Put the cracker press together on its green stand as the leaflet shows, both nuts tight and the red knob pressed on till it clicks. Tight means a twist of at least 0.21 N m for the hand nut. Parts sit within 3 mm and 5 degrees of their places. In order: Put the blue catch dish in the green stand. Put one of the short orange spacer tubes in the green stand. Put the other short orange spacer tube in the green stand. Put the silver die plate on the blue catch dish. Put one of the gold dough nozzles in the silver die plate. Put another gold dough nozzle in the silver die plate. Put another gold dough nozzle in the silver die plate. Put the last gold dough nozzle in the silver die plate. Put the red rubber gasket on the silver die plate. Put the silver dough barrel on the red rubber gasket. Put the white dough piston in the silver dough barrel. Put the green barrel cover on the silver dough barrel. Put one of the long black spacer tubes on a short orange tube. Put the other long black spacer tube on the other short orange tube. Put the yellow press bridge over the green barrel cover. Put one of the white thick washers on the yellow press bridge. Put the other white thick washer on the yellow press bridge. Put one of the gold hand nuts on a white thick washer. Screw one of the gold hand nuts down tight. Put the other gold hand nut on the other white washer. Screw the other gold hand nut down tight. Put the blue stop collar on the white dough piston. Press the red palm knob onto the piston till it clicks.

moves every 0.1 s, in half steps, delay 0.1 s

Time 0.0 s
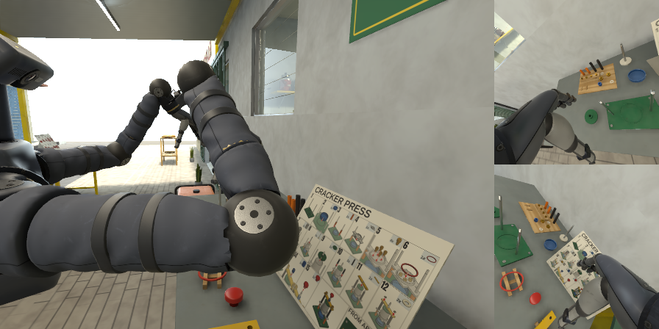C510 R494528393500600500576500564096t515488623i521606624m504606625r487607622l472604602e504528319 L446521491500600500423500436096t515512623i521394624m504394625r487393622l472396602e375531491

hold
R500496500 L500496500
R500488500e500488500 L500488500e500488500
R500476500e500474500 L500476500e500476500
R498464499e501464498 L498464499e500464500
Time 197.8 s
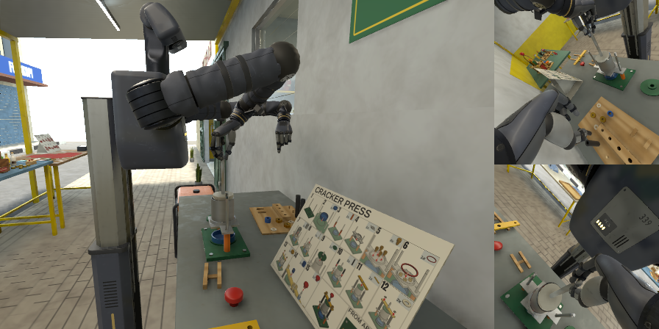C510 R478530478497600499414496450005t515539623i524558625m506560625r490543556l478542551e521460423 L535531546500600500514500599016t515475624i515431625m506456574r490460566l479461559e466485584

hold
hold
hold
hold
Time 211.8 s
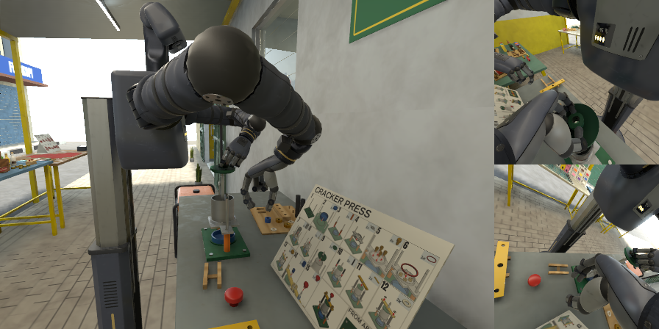C510 R508551408500600500409500542032t515523625i524570625m507570626r490540566l479539559e493480338 L476540477449586509513498599015t517475607i518434608m506455563r490458556l478458551e481494571

L498500502496500496500
L498502502495500491500
L498508502
L498514502500500498500
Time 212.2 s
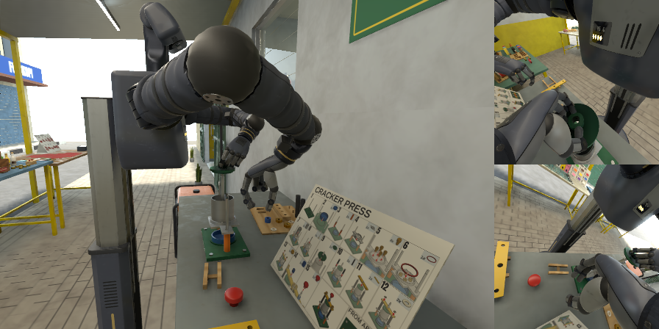C510 R508551408500600500409500542032t515523625i524570625m507570626r490540566l479539559e493480338 L476541477452588507513499599015t517475607i518434608m506455563r490458556l478458551e480494573

L500512500
hold
hold
hold
hold
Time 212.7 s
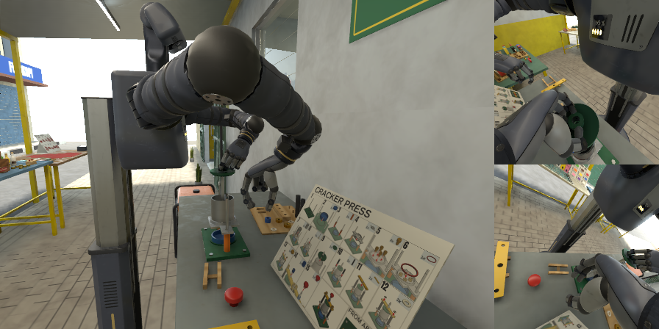C510 R508551408500600500409500542032t515523625i524570625m507570626r490540566l479539559e493480338 L476543477452588507513499599015t517475607i518434608m506455563r490458556l478458551e480495573

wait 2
L500508498
L498520498
L498534500
L500546500
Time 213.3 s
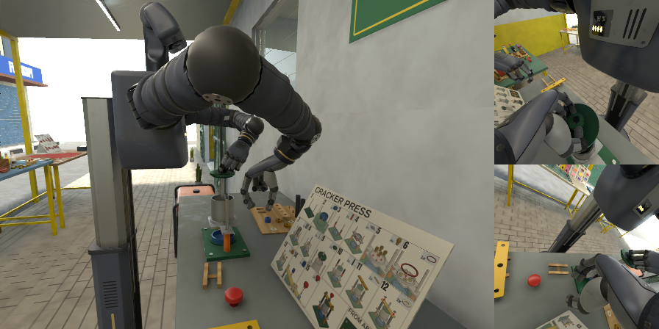C510 R508551408500600500409500542032t515523625i524570625m507570626r490540566l479539559e493480338 L476545477452588507513499599015t517475607i518434608m506455563r490458556l478458551e480497572

L500562500e501526494
L500568500
L500560500
L500546500
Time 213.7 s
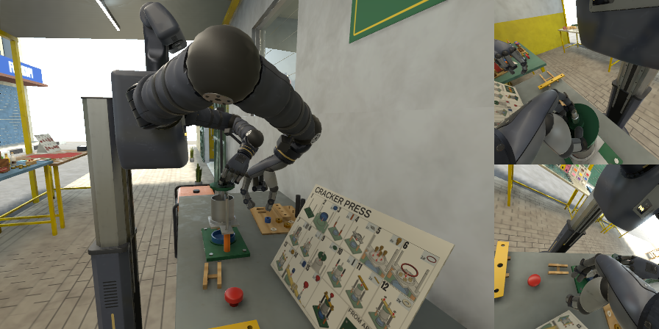C510 R508551408500600500409500542032t515523625i524570625m507570626r490540566l479539559e493480338 L476558477452588507513499599015t517475607i518434608m506455563r490458556l478458551e480503571

L500530500
L498518500
hold
L500500500
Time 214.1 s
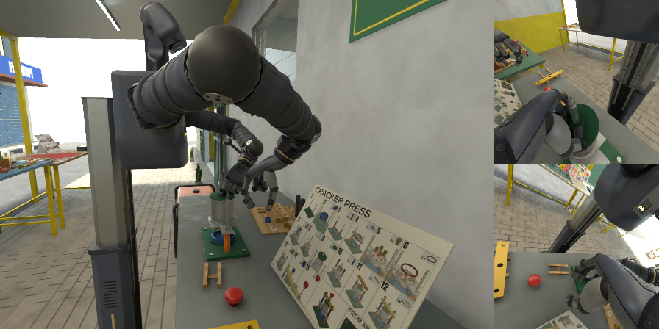C510 R508551408500600500409500542032t515523625i524570625m507570626r490540566l479539559e493480338 L476566477452588507513499599015t517475607i518434608m506455563r490458556l478458551e479507570

hold
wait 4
Lt501495498i501505498
Lt500499500i500501500
L500498500t500502500i500499500
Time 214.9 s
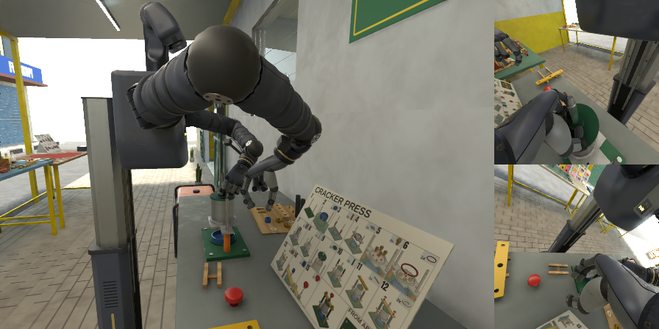C510 R508551408500600500409500542032t515523625i524570625m507570626r490540566l479539559e493480338 L476566477452588507513499599015t517475607i518434608m506455563r490458556l478458551e479507570

Lt500503500i500497500
Lt500505500i500496499
Lt499507500i499492499m500501503r500501502l500501501
Lt499504499m500500506r501503503l501502505
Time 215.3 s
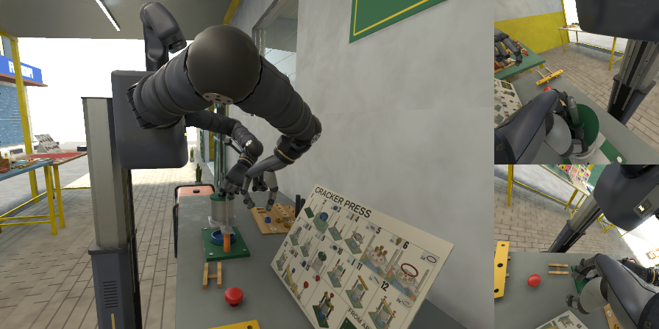C510 R508551408500600500409500542032t515523625i524570625m507570626r490540566l479539559e493480338 L476566477452588507513499599020t517478607i518431608m506455563r490458556l478458551e479507570

Lt499502499m500500506r500501506l500501503
L500498500t500498499i499501499m500500509r500501508l501502507
L500484500t500496499i500504499m500501506
L500464500t501497500i500503500r500500504
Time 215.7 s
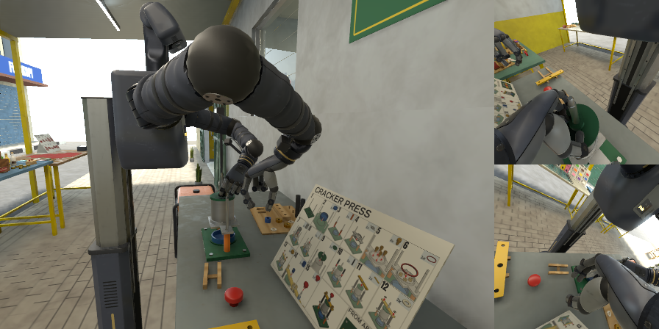C510 R508551408500600500409500542032t515523625i524570625m507570626r490540566l479539559e493480338 L476566477452588507513499599026t516482606i517424608m506456570r490460562l478460555e480507570

L498436500t500498500i500502500r500499501l500500501e503462508
L500412502i500500501e503448510
L510412505500496500500i500503500e497452514
L521430512500492500500i500500501
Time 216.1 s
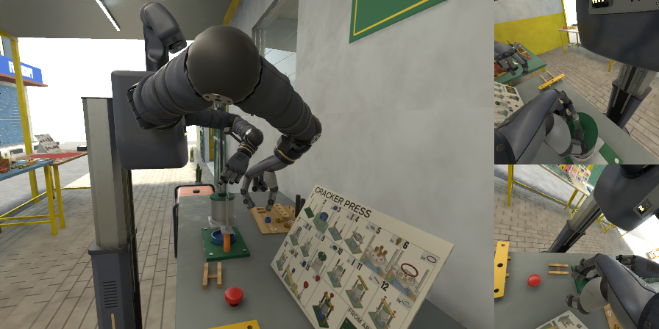C510 R508551408500600500409500542032t515523625i524570625m507570626r490540566l479539559e493480338 L476552477453588507513499599021t516478606i517428607m506457574r490460566l478461559e480500572

L544464526500482498500
L568494541500474498500i500499500
L583512551498468498500e465502531
L587520553500466496500e469500525
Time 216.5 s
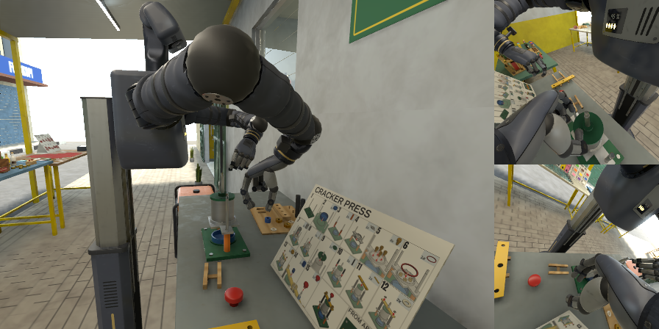C510 R508551408500600500409500542032t515523625i524570625m507570626r490540566l479539559e493480338 L485543482454589501500499600021t516478606i517428608m506457574r490459566l478461559e475495577

L589526551501464494500e474504519
L587530551501464494500e479510514
L587532551502466496500e485510511
L587534551502466496500e491510505
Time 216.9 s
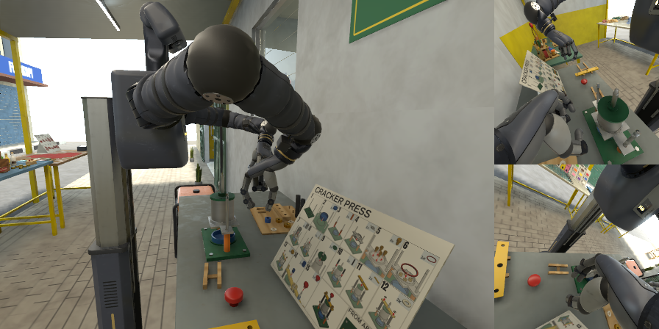C510 R508551408500600500409500542032t515523625i524570625m507570626r490540566l479539559e493480338 L505549494458590488473500596021t516478606i517428608m506457574r490459566l478461559e469496582

L587536551503466494500e496510502
L586538549503466494500e500512498
L584542549503466494500e502514496
L584542549503466494500e507516493
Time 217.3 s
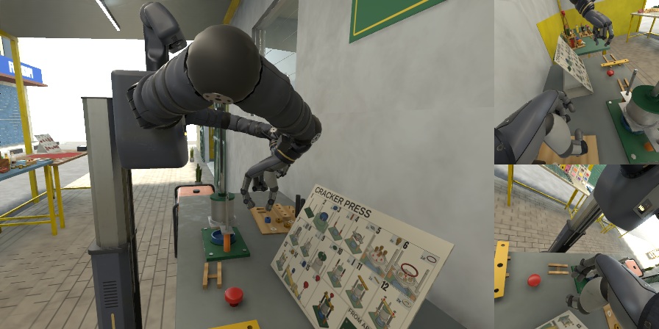C510 R508551408500600500409500542032t515523625i524570625m507570626r490540566l479539559e493480338 L524557505464591480449499586021t516478606i517428608m506457574r490459566l478461559e468499582

L584542547503466494500e513518487
L582546544502468496500e518522482
L580548544504468496500e522520478
L578552542504468496500e521522476
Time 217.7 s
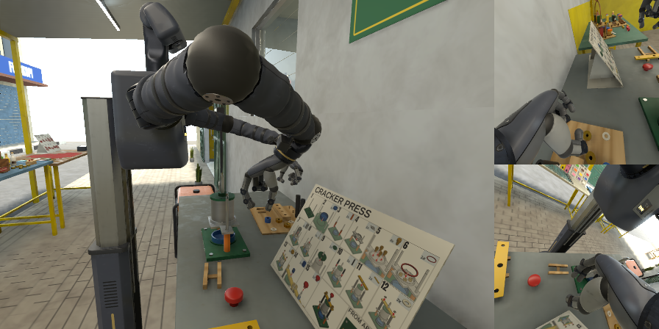C510 R508550408500600500409500542032t515523625i524570625m507570626r490540566l479539559e493480338 L541565514472592474431500572021t516478606i517428608m506457574r490459566l478461559e471503579

L569550537503472494500e523526474
L553548529502478496500
L536542518502486498500
L521534508502492498500
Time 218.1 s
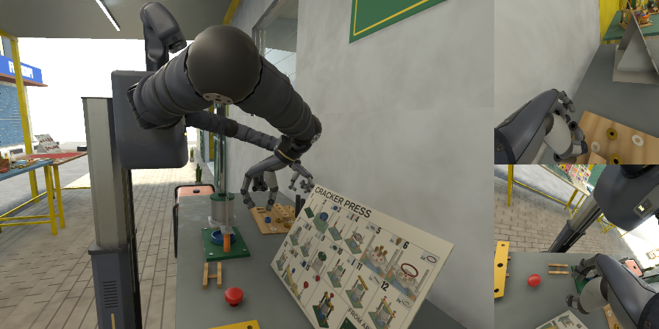C510 R508551408500600500409500542032t515523625i524570625m507570626r490540566l479539559e493480338 L558578524481594470416500554021t516478606i517428608m506457574r490459566l478461559e476508573

L510518503
L502504500500498498500
hold
hold
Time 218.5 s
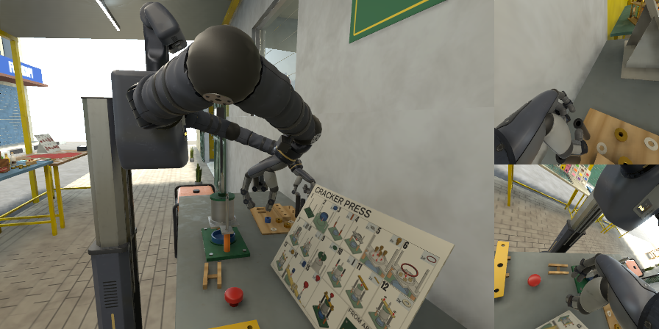C510 R508551408500600500409500542032t515523625i524570625m507570626r490540566l479539559e493480338 L561582525483594470414500550021t516478606i517428608m506457574r490459566l478461559e477511571

hold
L500500500
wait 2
L498512500
L498524500
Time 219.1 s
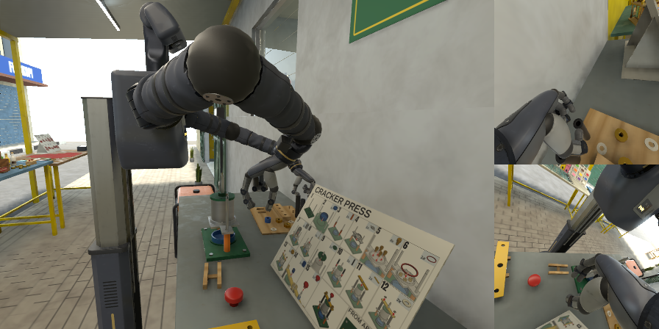C510 R508551408500600500409500542032t515523625i524570625m507570626r490540566l479539559e493480338 L561582526483594470414500550021t516478606i517428608m506457574r490459566l478461559e477511571

L500528500
L500524500t501496500i500504500
L500516498i500505500
Lt501496500i501505500
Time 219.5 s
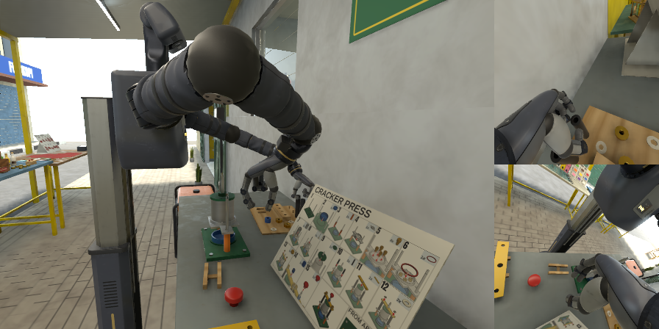C510 R508551408500600500409500542032t515523625i524570625m507570626r490540566l479539559e493480338 L561588526483594470414500550020t516478606i517429608m506457574r490459566l478461559e478515569

L500500500t501497500i501505500
Lt500498500i500505500
Lt500498500i500505500
Lt500498500i500505500
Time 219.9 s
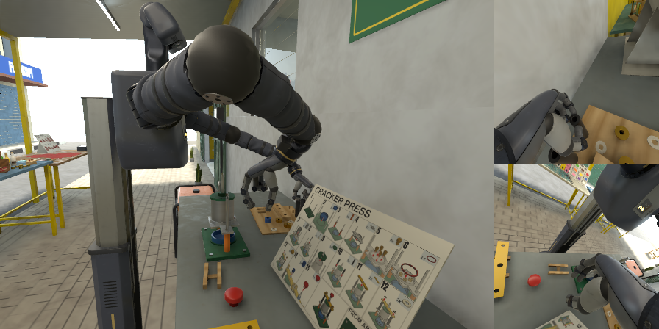C510 R508551408500600500409500542032t515523625i524570625m507570626r490540566l479539559e493480338 L561588525483594470414500550012t517473606i518435608m506457574r490459566l478461559e478515569

Lt500497500i500505500
Lt500499500i500501500
Lt500498499i500502498
Lt501496498i501504497m500500497r500500497l501500498
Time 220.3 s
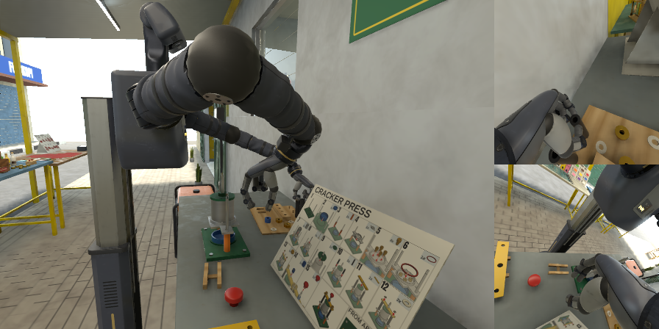C510 R508551408500600500409500542032t515523625i524570625m507570626r490540566l479539559e493480338 L561588525483594470414500550009t517472607i518439609m506457574r490459566l478461559e478515569

L500492500t500495498i501506497
L500482500t500496498m500500497r500500497l501499497
L500470500t500495498i501508497m500500497r500500497
L498466500m500500497l501500498
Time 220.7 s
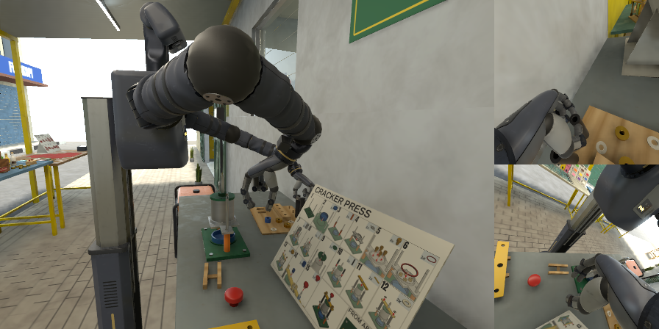C510 R508551408500600500409500542032t515523625i524570625m507570626r490540566l479539559e493480338 L561587525483594470414500550008t518470606i518438608m506457571r490460563l479461557e477514570

L498468500m500500497r500500497l500500498e501476510
L500476502
Lm500500497r500499497l500500498
L500498500
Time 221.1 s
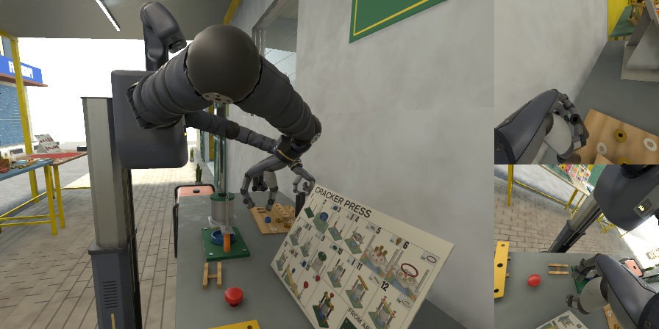C510 R508551408500600500409500542032t515523625i524570625m507570626r490540566l479539559e493480338 L561580526483594470414500550007t518470607i518438608m506457568r490460560l479460555e477510572

Lm500500497r500499497l500499498
hold
L498496498
L493484493500502500500m500499498r500499499l500499499
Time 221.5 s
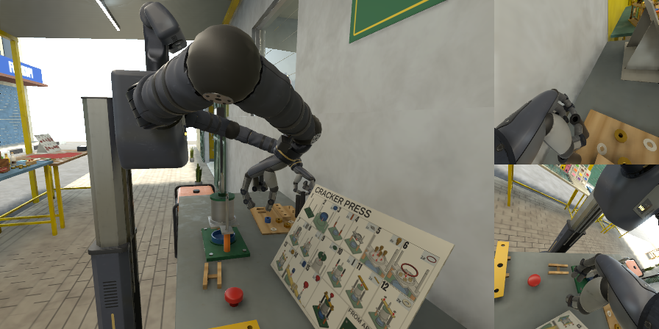C510 R508551408500600500409500542032t515523625i524570625m507570626r490540566l479539559e493480338 L561580526483594470414500550007t518470607i518438608m506457564r490459557l478459552e477510572

L487472489500506500500
L474460479500512500500
L461450468500518500500
L448444455500526500500
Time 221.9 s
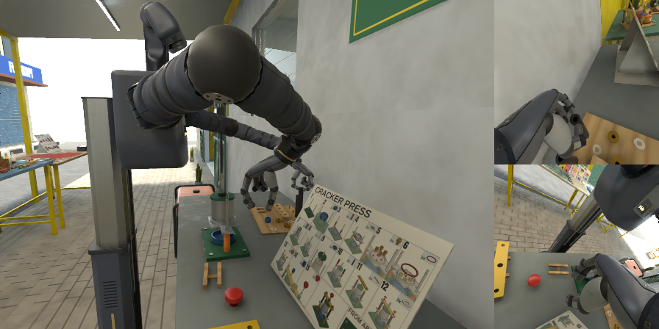C510 R508551408500600500409500542032t515523625i524570625m507570626r490540566l479539559e493480338 L557573522481594471417500556008t518470607i518438608m506456563r490458556l478458551e476507574

L439442446500530500500e490466517
L432442441500532500500e495464514
L430444439500534502500
L430448437500534502500
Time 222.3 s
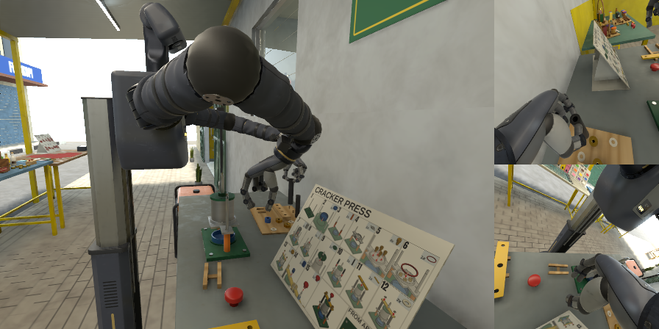C510 R508551408500600500409500542032t515523625i524570625m507570626r490540566l479539559e493480338 L543560510476594477432500573008t518470607i518438608m506456563r490458556l478458551e473500578

L430450437498534500500
L428450436498534500500
L428452436500536502500e513478491
L428454436500536502500e517476488
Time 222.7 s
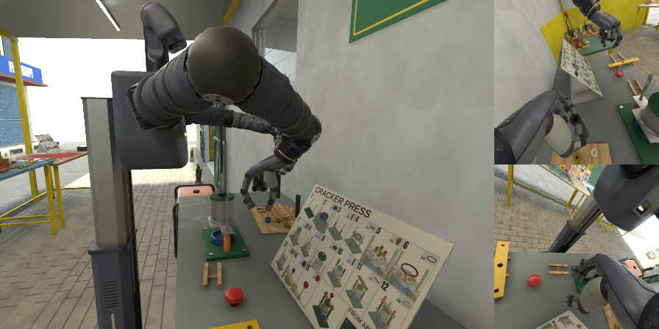C510 R508551408500600500409500542032t515523625i524570625m507570626r490540566l479539559e493480338 L527549496471594484453501588008t518470607i518438608m506456563r490458556l478458551e473496579

L426456434500534502500e522478482
L426458432498534502500e524486478
L426458434498536502500e531482471
L424462434500536500500
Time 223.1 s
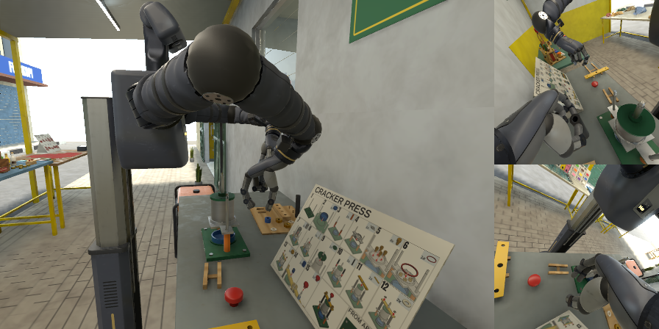C510 R508551408500600500409500542032t515523625i524570625m507570626r490540566l479539559e493480338 L513541483467594491475501597008t518470607i518438608m506456563r490458556l478458551e478491575

L422464434500536500500
L422466432500536502500
L424470432500536502500
L430480437498534500500e540488442
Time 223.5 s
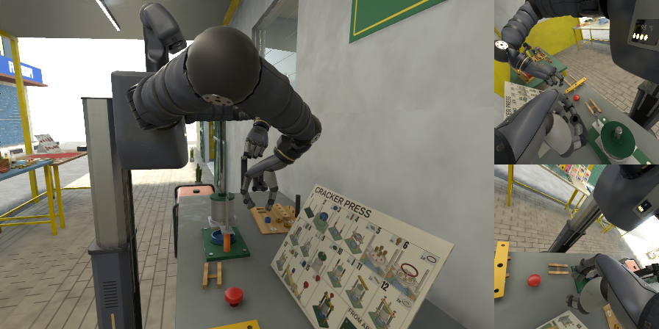C510 R508551408500600500409500542032t515523625i524570625m507570626r490540566l479539559e493480338 L494532467466594502506500600008t518470607i518438608m506456563r490458556l478458551e486487566

L439492448498528500500e534494445
L457508466500518502500e524506460
Re500500500 L476520481500510502500e512510477
L491516493
